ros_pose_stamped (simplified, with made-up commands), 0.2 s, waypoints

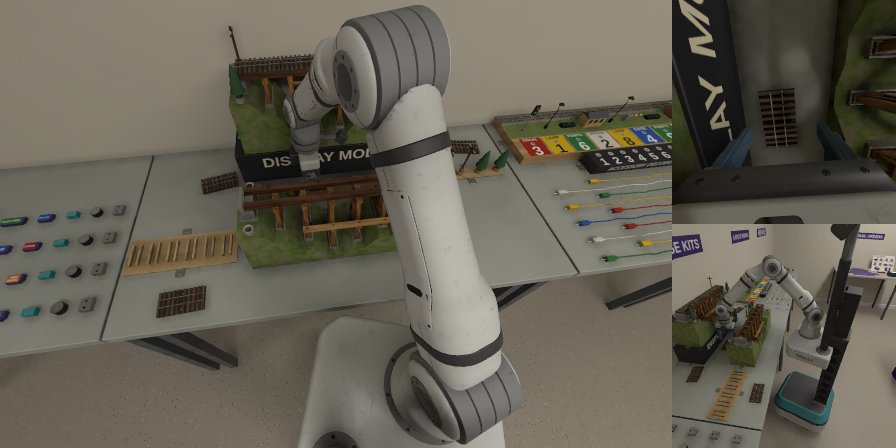R 525 329 59, 0 0 -100, -93 -36 0, 88. Base. Head 10 57. Camera -7 162 672, 54 10 -84, 17 -98 0
pose: {position: {x: 0.5254, y: 0.3293, z: 0.0595}, orientation: {x: 0.825, y: -0.565, z: -0.001, w: 0.001}}
gripper: {position: 0.0880}
base: {forward: 0.0000, left: 0.0000, turn_left: 0.000}
head: {pan: 0.174, tilt: 0.989}

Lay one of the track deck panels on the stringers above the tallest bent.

pose: {position: {x: 0.5254, y: 0.3293, z: 0.0245}, orientation: {x: 0.825, y: -0.565, z: -0.001, w: 0.001}}
base: {forward: 0.0006, left: 0.0000, turn_left: 0.000}
head: {pan: 0.168, tilt: 0.988}
